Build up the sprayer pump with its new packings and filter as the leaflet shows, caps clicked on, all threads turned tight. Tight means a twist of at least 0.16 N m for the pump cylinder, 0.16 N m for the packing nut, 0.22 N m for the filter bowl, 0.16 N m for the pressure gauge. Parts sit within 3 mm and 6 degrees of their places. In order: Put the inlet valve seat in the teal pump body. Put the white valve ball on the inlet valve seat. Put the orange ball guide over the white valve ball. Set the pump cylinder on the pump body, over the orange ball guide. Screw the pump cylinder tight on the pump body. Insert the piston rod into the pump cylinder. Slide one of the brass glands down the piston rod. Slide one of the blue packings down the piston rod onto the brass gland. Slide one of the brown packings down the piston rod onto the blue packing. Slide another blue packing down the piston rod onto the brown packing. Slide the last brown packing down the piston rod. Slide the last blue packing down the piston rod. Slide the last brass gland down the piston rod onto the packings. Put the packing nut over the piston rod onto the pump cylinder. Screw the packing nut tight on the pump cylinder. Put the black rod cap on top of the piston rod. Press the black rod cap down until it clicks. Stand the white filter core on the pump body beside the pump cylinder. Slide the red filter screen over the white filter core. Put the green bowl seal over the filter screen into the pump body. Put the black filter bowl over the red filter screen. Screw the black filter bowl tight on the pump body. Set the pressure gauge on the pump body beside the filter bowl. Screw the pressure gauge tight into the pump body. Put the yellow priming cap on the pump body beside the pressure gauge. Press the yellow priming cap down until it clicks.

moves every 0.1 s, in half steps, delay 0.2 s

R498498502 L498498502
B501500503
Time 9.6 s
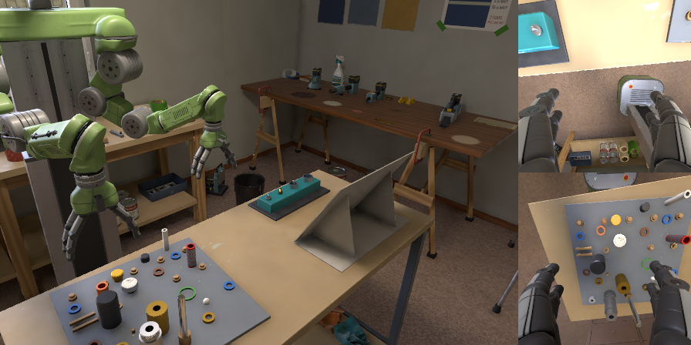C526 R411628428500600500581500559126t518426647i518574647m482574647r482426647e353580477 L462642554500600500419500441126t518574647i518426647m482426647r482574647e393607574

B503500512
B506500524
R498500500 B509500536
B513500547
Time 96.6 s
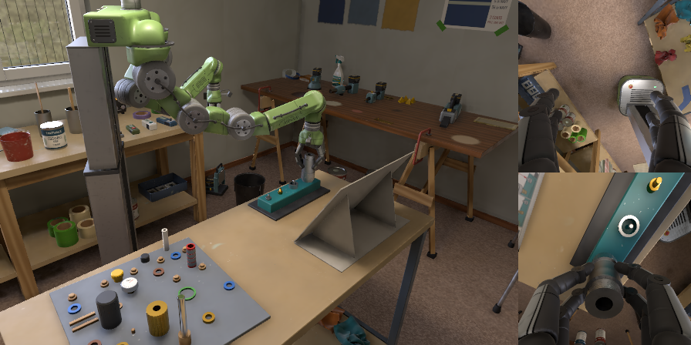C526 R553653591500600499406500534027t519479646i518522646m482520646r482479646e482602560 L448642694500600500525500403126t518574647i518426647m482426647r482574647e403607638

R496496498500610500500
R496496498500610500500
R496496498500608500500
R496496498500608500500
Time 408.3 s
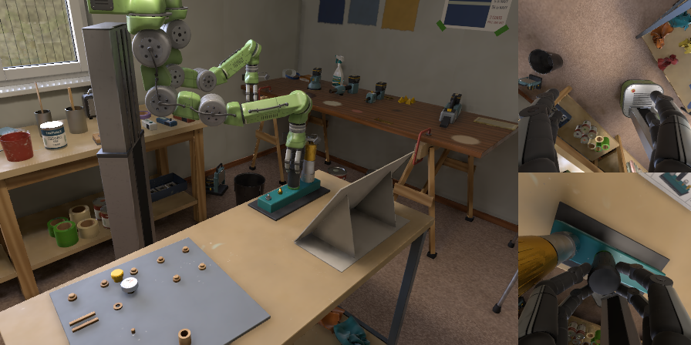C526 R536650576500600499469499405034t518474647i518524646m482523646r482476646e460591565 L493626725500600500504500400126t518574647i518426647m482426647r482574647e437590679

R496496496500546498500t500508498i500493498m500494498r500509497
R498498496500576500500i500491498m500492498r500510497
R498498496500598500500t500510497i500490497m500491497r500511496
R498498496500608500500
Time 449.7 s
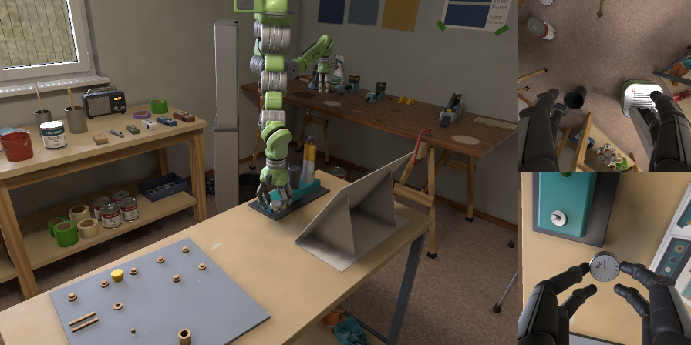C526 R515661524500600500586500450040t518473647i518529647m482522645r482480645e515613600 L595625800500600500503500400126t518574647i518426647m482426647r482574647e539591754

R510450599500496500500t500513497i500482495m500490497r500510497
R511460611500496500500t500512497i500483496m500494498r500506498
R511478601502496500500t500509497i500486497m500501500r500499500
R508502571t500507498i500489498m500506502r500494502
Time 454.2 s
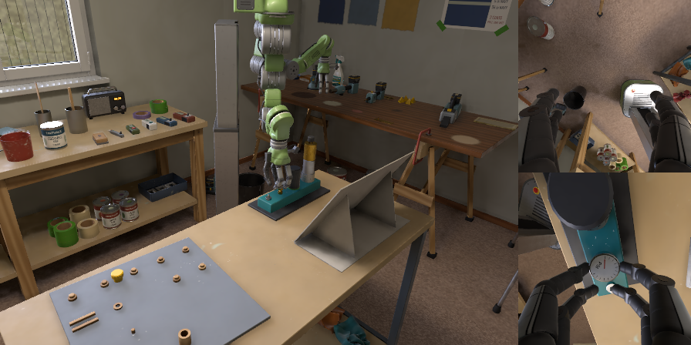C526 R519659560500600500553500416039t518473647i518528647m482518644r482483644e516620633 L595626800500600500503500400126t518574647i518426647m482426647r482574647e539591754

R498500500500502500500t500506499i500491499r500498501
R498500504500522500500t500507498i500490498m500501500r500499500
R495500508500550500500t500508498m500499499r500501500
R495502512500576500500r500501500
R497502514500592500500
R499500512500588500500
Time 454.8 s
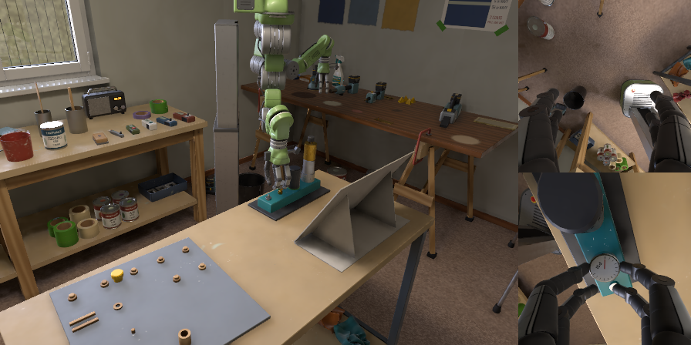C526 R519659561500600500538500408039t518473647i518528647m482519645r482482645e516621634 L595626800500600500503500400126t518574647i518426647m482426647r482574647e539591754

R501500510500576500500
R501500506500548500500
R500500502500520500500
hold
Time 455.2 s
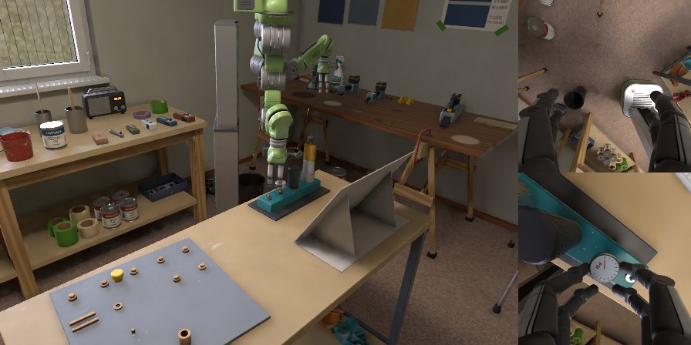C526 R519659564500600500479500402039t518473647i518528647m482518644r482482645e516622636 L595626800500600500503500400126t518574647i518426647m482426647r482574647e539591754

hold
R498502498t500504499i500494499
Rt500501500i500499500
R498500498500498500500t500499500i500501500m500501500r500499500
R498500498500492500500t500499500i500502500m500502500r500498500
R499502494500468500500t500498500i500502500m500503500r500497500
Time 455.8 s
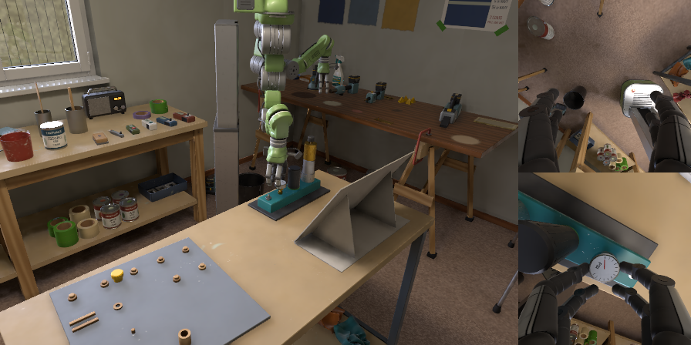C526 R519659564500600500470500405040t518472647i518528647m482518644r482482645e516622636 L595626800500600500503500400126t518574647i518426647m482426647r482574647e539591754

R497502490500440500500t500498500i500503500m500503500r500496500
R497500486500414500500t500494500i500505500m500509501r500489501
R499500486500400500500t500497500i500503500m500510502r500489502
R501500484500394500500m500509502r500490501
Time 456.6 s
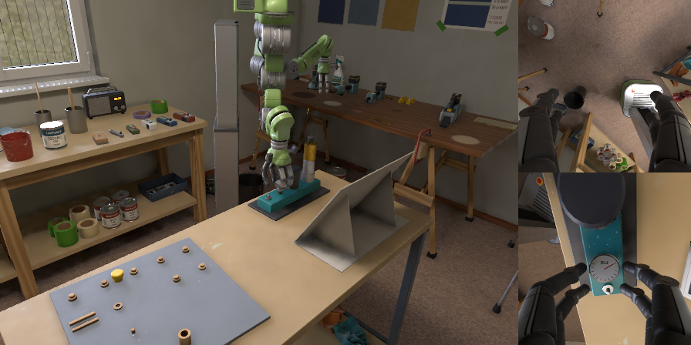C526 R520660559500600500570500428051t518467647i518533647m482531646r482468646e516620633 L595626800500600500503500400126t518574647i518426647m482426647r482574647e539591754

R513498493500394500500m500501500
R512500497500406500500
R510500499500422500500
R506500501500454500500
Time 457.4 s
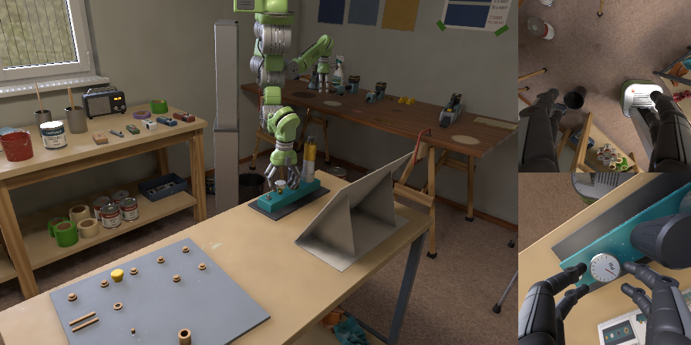C526 R524660558500600500597500525050t518467647i518533647m482533647r482467646e516618631 L595626800500600500503500400126t518574647i518426647m482426647r482574647e539591754

Rt500503500i500497500m500497500r500502501
Rt500506500i500494500m500495500r500505501
Rm500495500r500505500
Rt500506500i500494500m500495500r500506500
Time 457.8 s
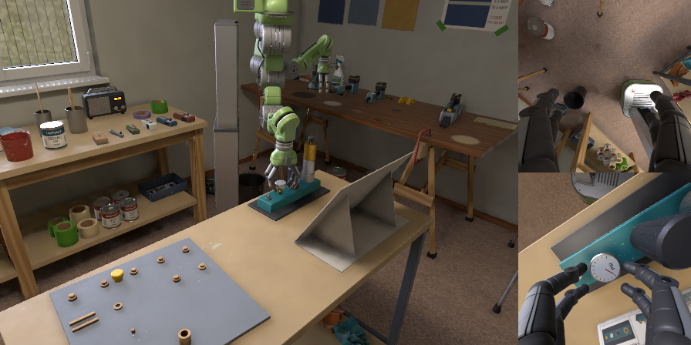C526 R524660558500600500597500526048t518469647i518532647m482532647r482468647e516618631 L595626800500600500503500400126t518574647i518426647m482426647r482574647e539591754

Rt500502499i500496499m500497499r500503499
Rt500508498i500488497m500489497r500511497
R496500500500506500500t500513495i500479493m500482494r500518494
R492498499500530500500t500515495i500478493m500482494r500518494
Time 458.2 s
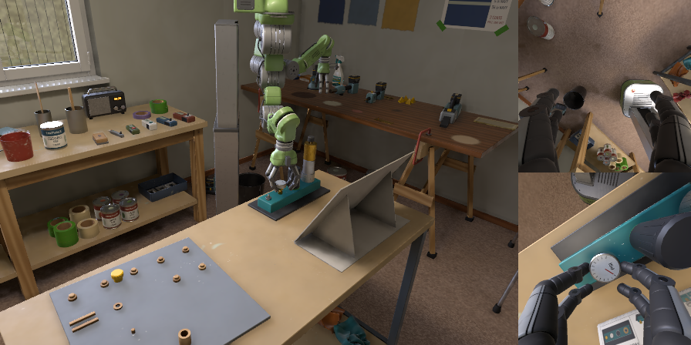C526 R524660558500600500597500526040t518473647i518529647m482526646r482474647e516618631 L595626800500600500503500400126t518574647i518426647m482426647r482574647e539591754

R488498499500560500500i500478493m500488496
R484498501500586500500t501512497i500481495m500498500r500502500
R482498504500602500500t501509498i500485497m500506503r500494503
R483498507500608500500t500507499i500489498m500510504r500491504
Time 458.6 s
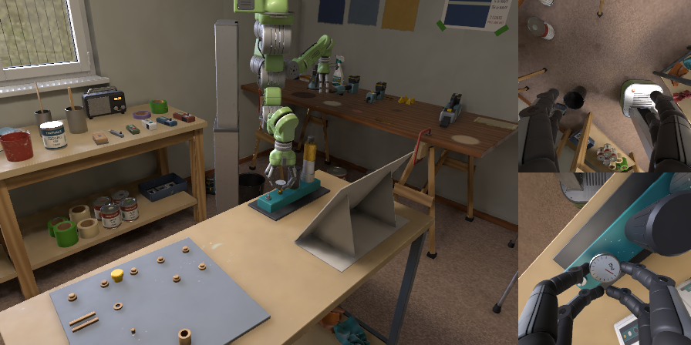C526 R523660558500600500600500496038t518475646i518528647m482508641r482492641e516618631 L595626800500600500503500400126t518574647i518426647m482426647r482574647e539591754

R485498511500610500500t500505499i500491498m500510503r500491503
R487500513500610500500t500505499i500492498m500508502r500492502
R491500515500608498500t500504499i500494499m500506502r500494502
R493500515500608498500i500495499m500504501r500495501
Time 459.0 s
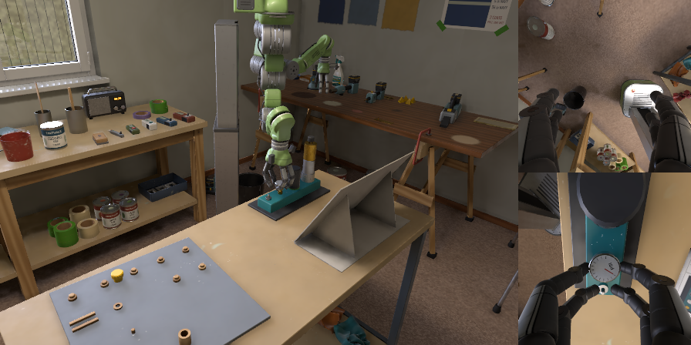C526 R520660559500600500575500434039t518473647i518528647m482516644r482484644e516620632 L595626800500600500503500400126t518574647i518426647m482426647r482574647e539591754

R497500516500606500500t500505499i500494499r500498501
R499500514500596500500i500493498m500499500r500501500
R501500512500580500500t500507498i500490498m500497499r500503499
R501500506500546500500t500508498m500496499r500504499
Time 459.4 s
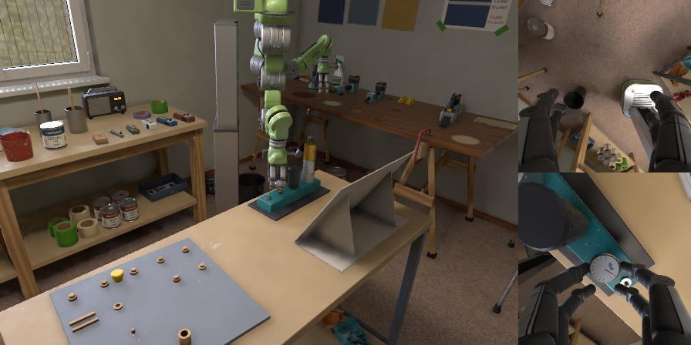C526 R518660563500600500498500400040t518473647i518528647m482522646r482478646e516622635 L595626800500600500503500400126t518574647i518426647m482426647r482574647e539591754

R500500500500516500500t500507498
Ri500491498m500499500r500501500
Ri500492498m500501500r500499500
Rt500505499i500495499
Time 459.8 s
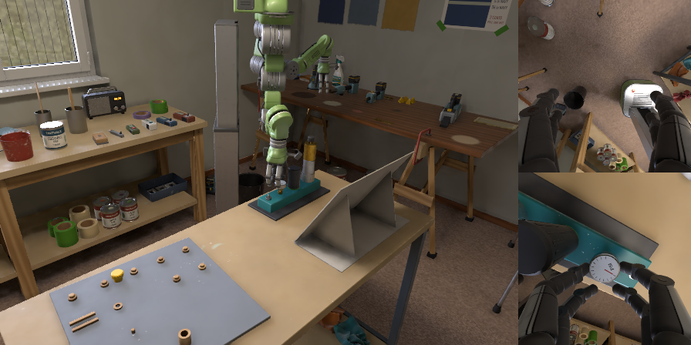C526 R519660564500600500470499405039t518473647i518528647m482519645r482482645e516623637 L595626800500600500503500400126t518574647i518426647m482426647r482574647e539591754

Rt500502500i500498500m500501500r500499500
Rt500499500i500501500
R498500500500498500500t500499500i500501500m500501500r500499500
R498500498500492500500t500498500i500502500m500502500r500498500
R499500494500468500500t500498500i500503500m500503500r500497500
R497500490502440500500t500495500i500505500m500508501r500492501
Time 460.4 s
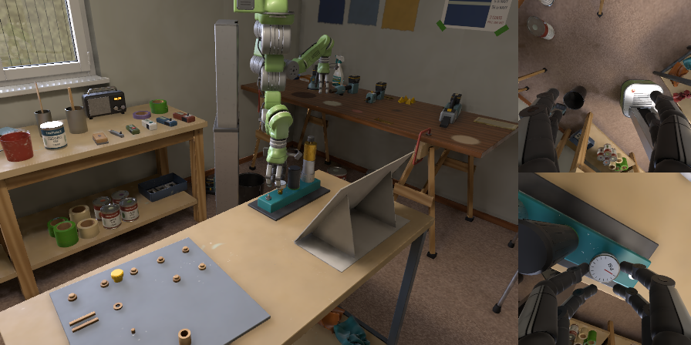C526 R519660564500600500471499404042t518471647i518529647m482520645r482480645e516623637 L595626800500600500503500400126t518574647i518426647m482426647r482574647e539591754

R497500488502414500500i500504499m500510501r500489501
R499500484500400498500t501498499i500502499m500509501
R501500484500394498500r500494501
R505500484500392500500m500503501
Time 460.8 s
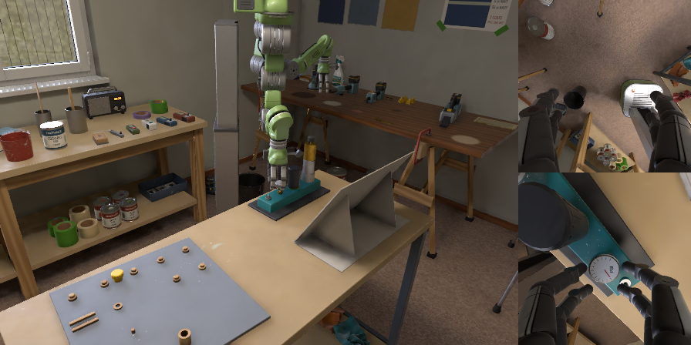C526 R519660562500600500519500402051t518467647i518533647m482528646r482472646e516622635 L595626800500600500503500400126t518574647i518426647m482426647r482574647e539591754

R509498487500392500500r500498500
R511498489500392500500
R513500491500392500500
R514500495500394500500
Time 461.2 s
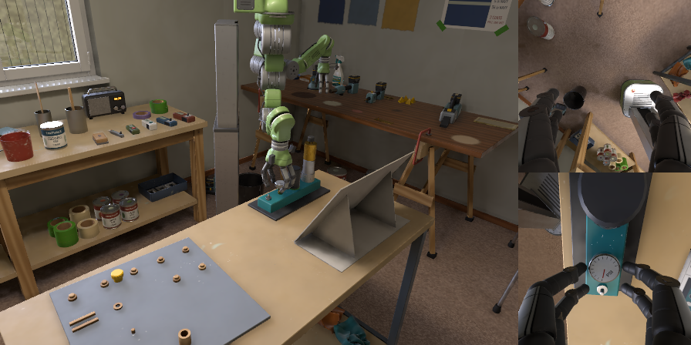C526 R520660559500600500582500443051t519467646i518534646m482533647r482468647e516620632 L595626800500600500503500400126t518574647i518426647m482426647r482574647e539591754

R512500497498406500500
R510500499500422498500
R504500500500454498500
R500498500
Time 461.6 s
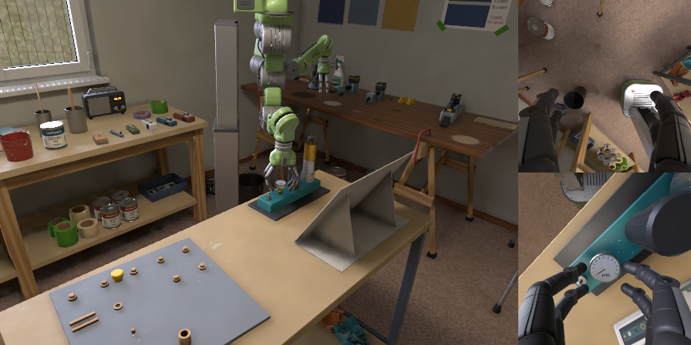C526 R523660558500600500599500511051t519467646i518534646m482533647r482467646e516618631 L595626800500600500503500400126t518574647i518426647m482426647r482574647e539591754

R498498500500498500500
hold
hold
Rt500502500i500497500m500497500r500502500
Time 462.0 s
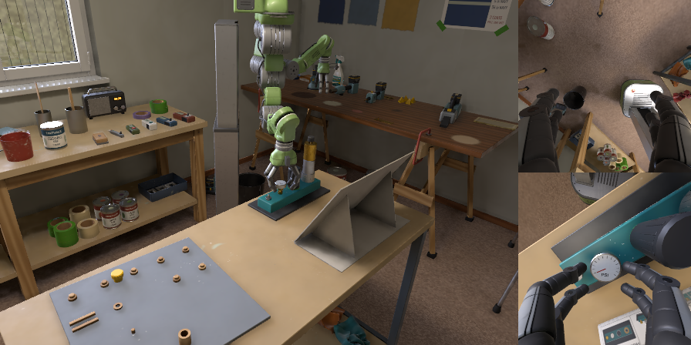C526 R524660558500600500597500525051t519467646i518534646m482533647r482467646e516618631 L595626800500600500503500400126t518574647i518426647m482426647r482574647e539591754

R498500500t500504500i500495500m500495500r500505500
Rt500504500m500495500
Rt500504500i500495500m500495500r500505500
Rt500504500i500501500m500496500r500505500
R498500500t500501500i500499500m500499500r500501500
Rt500503499i500492498m500493498r500506498
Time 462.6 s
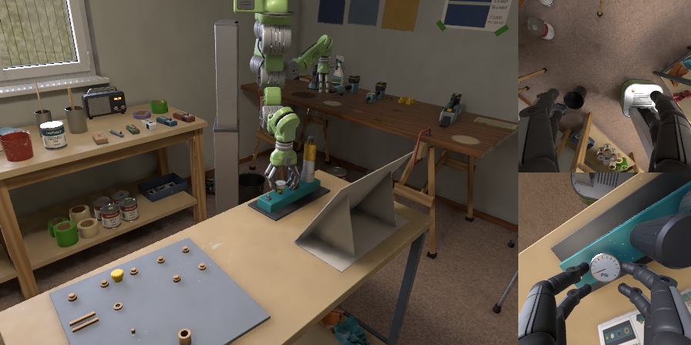C526 R524660558500600500597500525043t519471646i518530647m482528647r482472646e516618631 L595626800500600500503500400126t518574647i518426647m482426647r482574647e539591754

Rt500509497i500482496m500485495r500514496
Rt500515495i500475492m500477491r500522492
Rm500483493r500517494
R496500500500504500500t500516496i500476493m500490497r500510497
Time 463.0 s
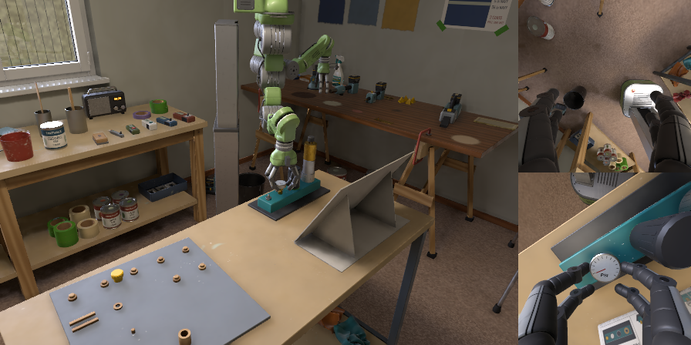C526 R524660558500600500597500525040t519473646i518529646m482523646r482476645e516618631 L595626800500600500503500400126t518574647i518426647m482426647r482574647e539591754

R492500499500530500500t500513497i500480495m500500502r500500502
R488500499500562500500t500510498i500483496m500504503r500496503
R484500501500588500500t500507498i500487497m500507503r500493503
R482500504500600500500t500506499i500490498m500509503r500491503
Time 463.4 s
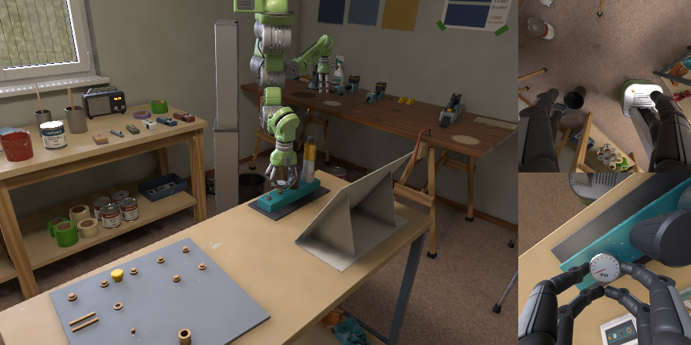C526 R524660558500600500598500522037t519475646i518528646m482506640r482493641e516618631 L595626800500600500503500400126t518574647i518426647m482426647r482574647e539591754

R483500507500606500500t500504499i500492498m500509502r500491502
R485500509500608500500t500503499i500494499m500507502r500493502
R487500513500608500500i500495499m500506501r500494501
R489500515500610500500t500505499i500493499m500501501r500498500
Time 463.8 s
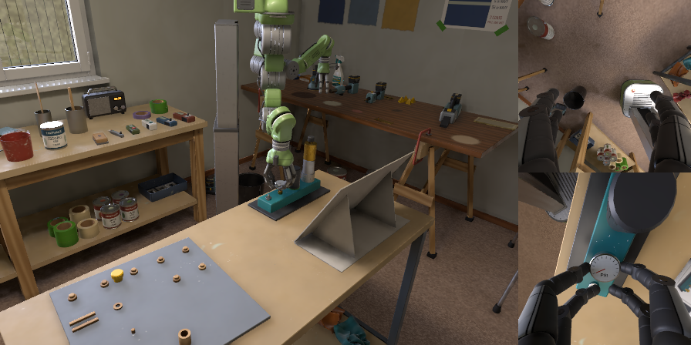C526 R521660558500600500591500459039t519474646i518528647m482513644r482485644e516620632 L595626800500600500503500400126t518574647i518426647m482426647r482574647e539591754

R493500515500610500500t500508498i500489497m500496499r500504498
R497500516500606500500t500510498i500485497m500492498r500508498
R499500514500596500500t500511497i500485496r500508498
R501500512500578500500t500509498i500486497r500504499
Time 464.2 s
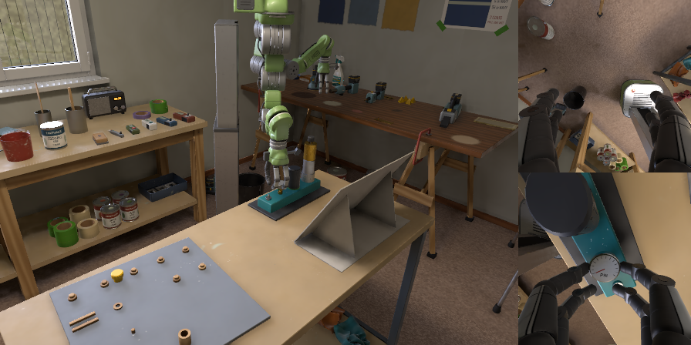C526 R518660561500600500525500403039t518473646i518528647m482518645r482480645e516622634 L595626800500600500503500400126t518574647i518426647m482426647r482574647e539591754

R501500506500546500500t500508498i500490497m500501500r500499500
Rt500506499i500492498m500505502r500495502
Rt500504499i500494498m500506502r500493502
R498500498500500500500i500495499m500506502r500494502
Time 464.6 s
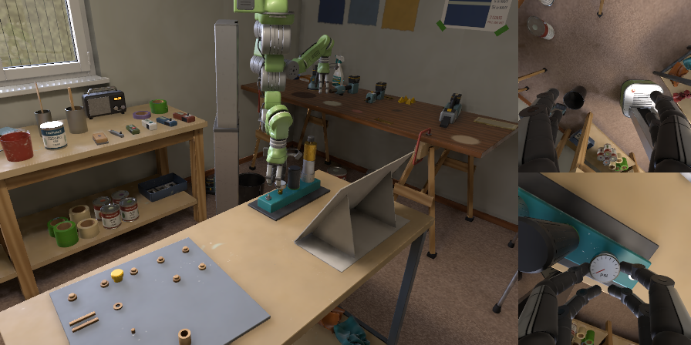C526 R519660564500600500471500404038t518473647i518528647m482512643r482487643e516623636 L595626800500600500503500400126t518574647i518426647m482426647r482574647e539591754

Rt500503500i500497500m500503501r500497501
Rt500501500i500499500m500499500r500501500
R500500500500498500500t500500499i500501500m500497499r500503499
Rt500499500m500498499r500502499
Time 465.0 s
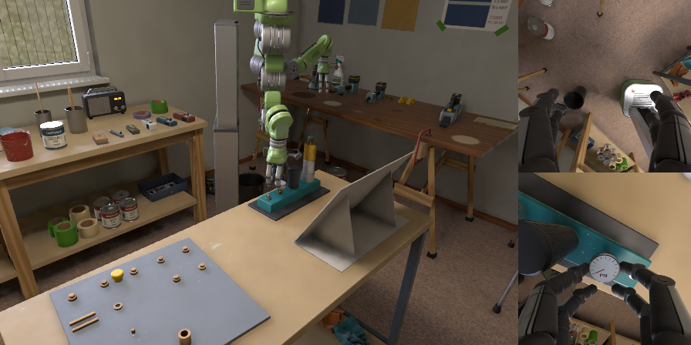C526 R519660564500600500470500405040t518473647i518528647m482518645r482480645e516623636 L595626800500600500503500400126t518574647i518426647m482426647r482574647e539591754

R498502498500492500500t500498500i500502500m500501499r500500499
R497500494500468500500t500497500i500502500m500503500r500498500
R497500490500440500500t500495500i500505500m500508501r500492501
R497500486500416500500m500513502r500488502
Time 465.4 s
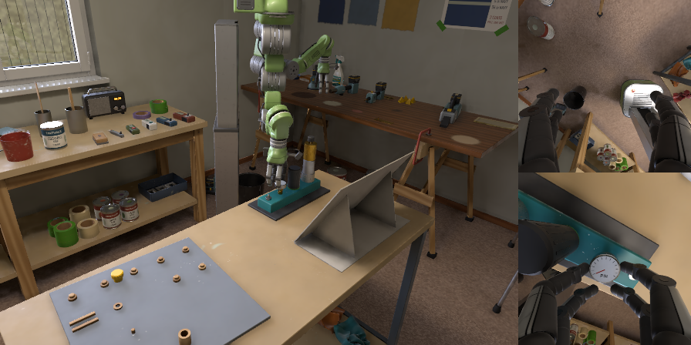C526 R519660564500600500471500404042t518472647i518530647m482516645r482482645e516623636 L595626800500600500503500400126t518574647i518426647m482426647r482574647e539591754

R499500484500400500500t500498500i500502500m500513502r500488502
R501500484500394498500
R505500484500392500500m500505500
R507500487500392500500r500498500
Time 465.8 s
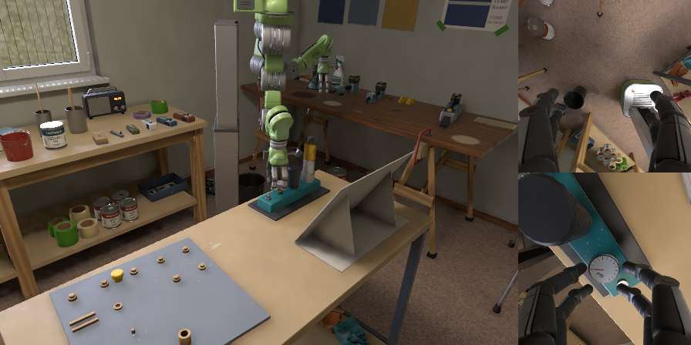C526 R519660561500600500528500404051t518467647i518534647m482528646r482472646e516622634 L595626800500600500503500400126t518574647i518426647m482426647r482574647e539591754

R511500489500392500500
R513498491500394500500m500501500r500499500
R514498495500396500500
R512500499500406500500
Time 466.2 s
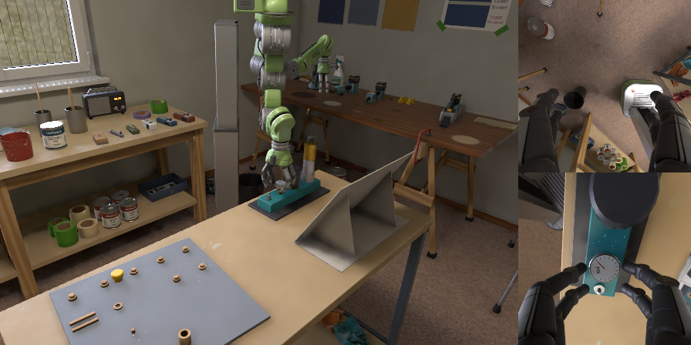C526 R521660558500600500588500452051t518467647i518534647m482532646r482468647e516620632 L595626800500600500503500400126t518574647i518426647m482426647r482574647e539591754

R510500499500422500500
R506500501500454500500
Re500490504 Le500502500
R498500500
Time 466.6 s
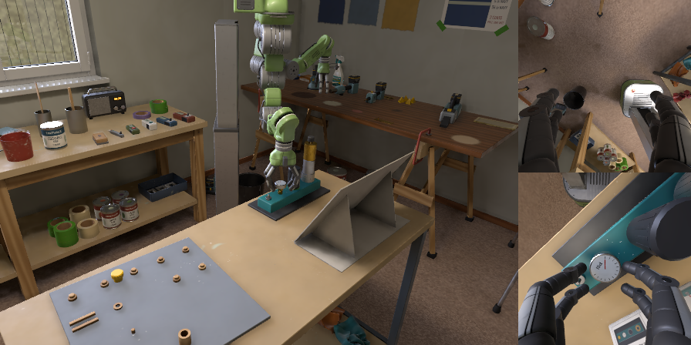C526 R524660558500600500599500517051t518467647i518534647m482533646r482468647e516619631 L595626800500600500503500400126t518574647i518426647m482426647r482574647e539591754

hold
Rt500503500i500497500m500498500r500503500
Rt500505500i500494500m500495500r500505500
Rt500505500r500505500
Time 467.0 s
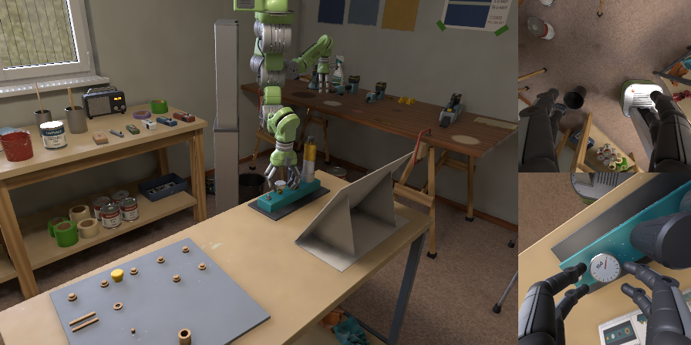C526 R524660558500600500597500524051t518467647i518534647m482533646r482468647e516617632 L595626800500600500503500400126t518574647i518426647m482426647r482574647e539591754

Rt500505500i500494500m500495500r500505500
Rt500504500i500499499m500495500r500504500
Rt500504499i500493498m500495499r500505499
Rt500509497i500484495m500488496r500513496
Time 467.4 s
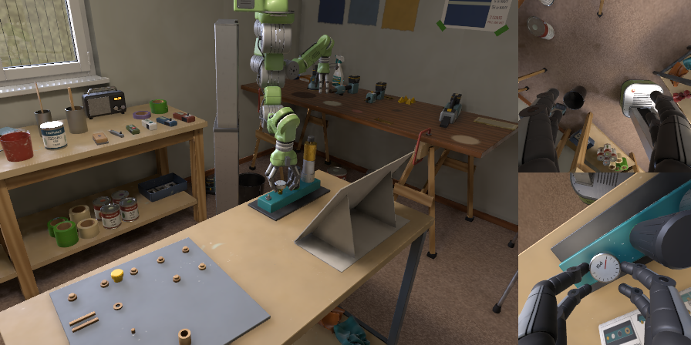C526 R524660558500600500597500524041t518472647i518529647m482528646r482473647e516617632 L595626800500600500503500400126t518574647i518426647m482426647r482574647e539591754

Rt500515495i500476493m500481494r500520493
R496498500500504500500t500513495i500477493m500485495r500516494
R492498499500530500500t500514496i500478494m500491498r500509497
R488498499500560500500t500511497i500482495m500502501r500498501
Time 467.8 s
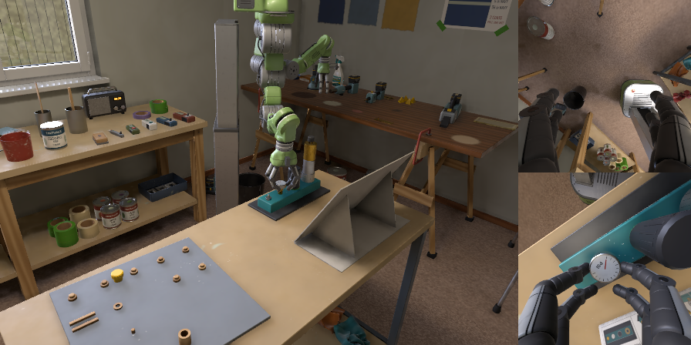C526 R524660558500600500597500524038t518474646i518528646m482520644r482481644e516617632 L595626800500600500503500400126t518574647i518426647m482426647r482574647e539591755

R484498501500586500500t500508498i500486497m500507503r500492504
R482498504500600500500t501506499i500489498m500510504r500490504
R483500507500606498500t501505499i500491498m500509503r500491503
R485500509500608500500t500504499i500493499m500507502r500493502
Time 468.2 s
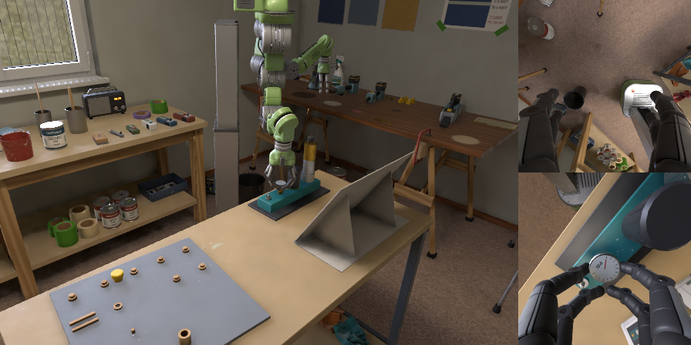C526 R522660558500600500599500486038t518474646i518528647m482511642r482490642e516618632 L595626800500600500503500400126t518574647i518426647m482426647r482574647e539591755

R487500513500608500500t500504499i500494499m500506501r500494501
R491500515500608500500m500503501r500497501
R493500515500610500500t500507499i500490498m500498500r500502500
R497500516500606500500t500509498i500487497m500494499r500506499
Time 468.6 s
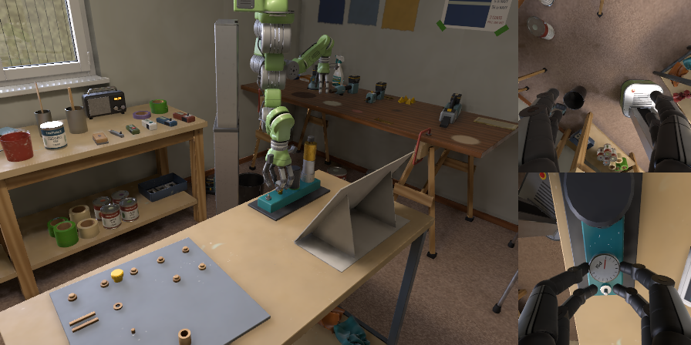C526 R519660560500600500561500421039t518473647i518528647m482521645r482480645e516620633 L595626800500600500503500400126t518574647i518426647m482426647r482574647e539591755

R499500514500594500500t500510497i500486497m500493498r500507498
R501500512500578498500t500509498i500489497m500497499r500503499
R501500506500548498500t500507498i500491498m500502500r500498500
Rt500505498i500493498m500505501r500495501
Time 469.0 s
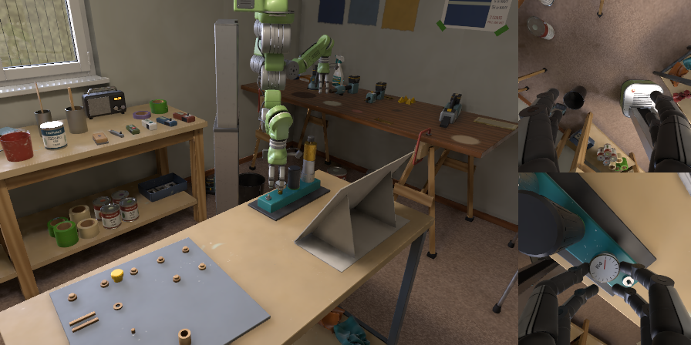C526 R518660563499600500498500400038t518473647i518527647m482518645r482483645e516622636 L595626800500600500503500400126t518574647i518426647m482426647r482574647e539591754

Rt500504499i500494499m500506502r500494502
Ri500495499
Rm500501500r500499500
Rt500502500i500498500m500498499r500502499
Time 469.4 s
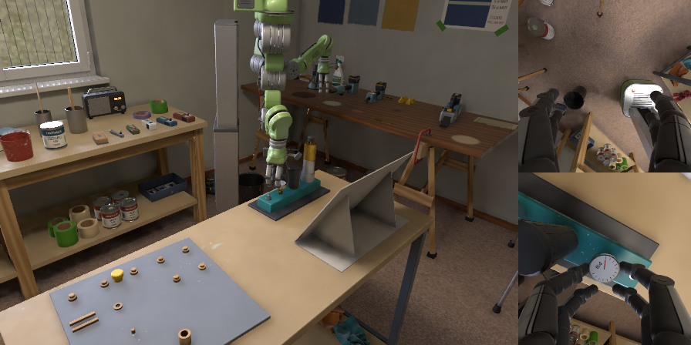C526 R519660564500600500470500405039t518473647i518528647m482520645r482481645e516622637 L595626800500600500503500400126t518574647i518426647m482426647r482574647e539591754

R500500500500498500500t500499500i500501500m500498499r500502499
Ri500501500m500500499r500500499
R498500498500492500500t500498500i500502500m500502500r500498500
R497500494500468500500t500497500i500502500m500503500r500497500
R497500490500440500500t500494500i500505500m500508501r500492501
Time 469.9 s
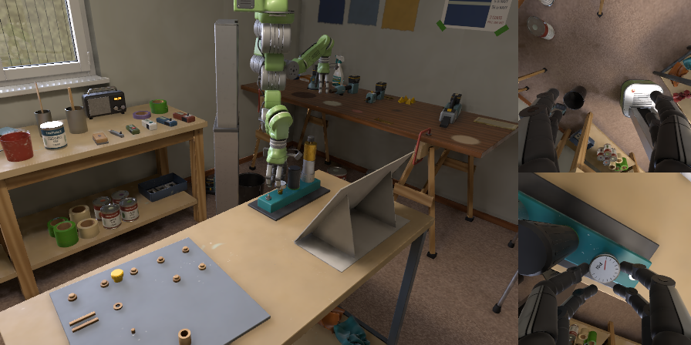C526 R519660564500600500471500404042t518472647i518529647m482520645r482481645e516622637 L595626800500600500503500400126t518574647i518426647m482426647r482574647e539591754

R497500486500416500500t500496499i500503499m500510501r500489501
R499500484500400500500m500509501r500490501
R501500484500394500500t501500500
R505498484500392500500r500497501
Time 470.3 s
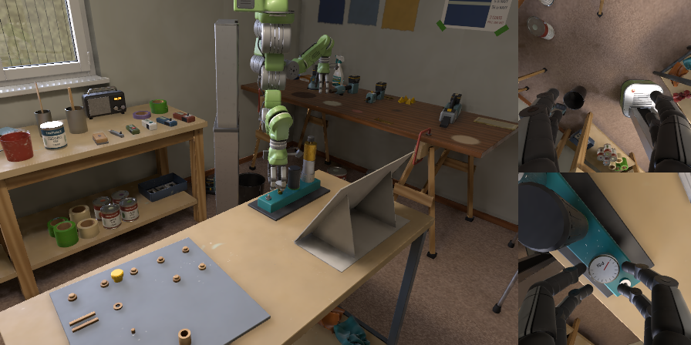C526 R519660562500600500518500402051t518466647i518533647m482529646r482472646e516621635 L595626800500600500503500400126t518574647i518426647m482426647r482574647e539591755

R509498487500392500500
R511500489500394500500
R511500493500394500500m500501500r500499500
R512500495500396500500
